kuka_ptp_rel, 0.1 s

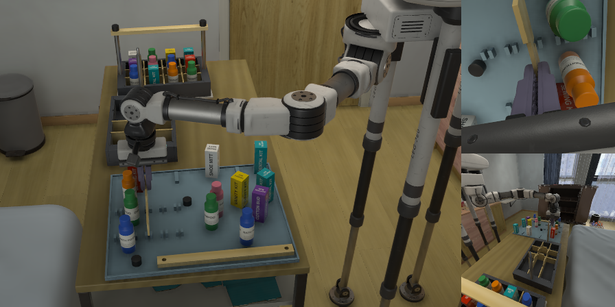R joints -56 94 93 77 -94 -88 67, 820 180 85, 0 0 -100, 100 3 0, 3. Torso joints 635. Base. Camera 747 1297 959, -10 -81 -58, -99 12 0

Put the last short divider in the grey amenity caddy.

PTP_REL {A1 0.99, A2 1.47, A3 -1.22, A4 -0.04, A5 -1.18, A6 -1.75, A7 -3.78}
GRIP(0.0)
